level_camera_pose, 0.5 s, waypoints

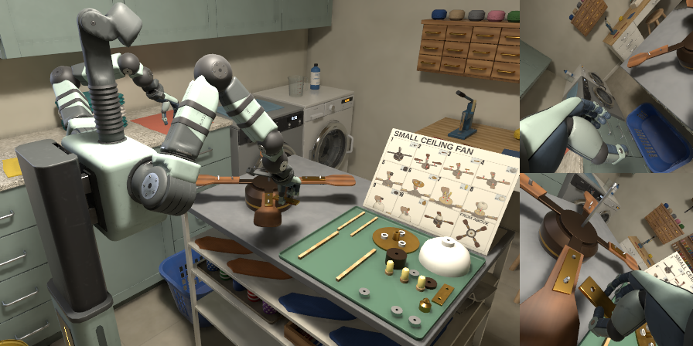R 78 590 1068, 0 100 0, 55 0 84, 12, tips 15 21 91, 17 55 92, 5 38 53, -8 36 47. L -336 430 1420, 0 100 0, -59 0 -81, 48, tips 13 -9 104, 17 -70 106, 4 -70 105, -10 -71 103. Base. Camera 712, -1 42 91, 100 1 0
R520648517500600500555500584012t500500500i500500500m500500500r500500500 L416607605500600500441500419048t500500500i500500500m500500500r500500500 B500500500

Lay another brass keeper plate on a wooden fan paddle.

R485640553499600500525500597000t501512494i501487493 Li501500499m500499501
